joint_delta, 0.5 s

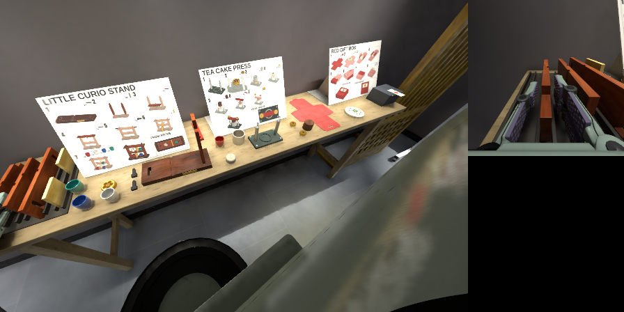R joints -85 55 57 68 64 46 69, 812 469 853, 98 -18 -9, -18 -98 0, 30. Torso joints 602. Base. Camera 221 -43 1328, 54 -36 -76, -55 -83 0

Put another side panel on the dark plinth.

R500500500500500500500470 B500500500
